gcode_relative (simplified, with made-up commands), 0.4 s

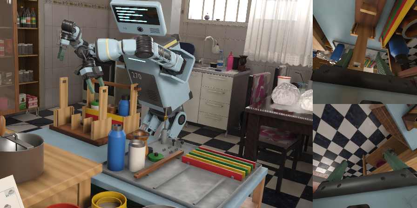R 491 -369 1135, 23 -8 -97, 33 94 0, 110. L 562 203 1040, -11 48 -87, -97 -23 -1, 67. Base. Camera 1474 1657 1397, -65 -72 -23, -75 66 7

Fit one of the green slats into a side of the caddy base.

T2 G91 G1 X-39.5 Y28.7 Z61.7 A-14.2 B-3.1 C1.0 S66.8
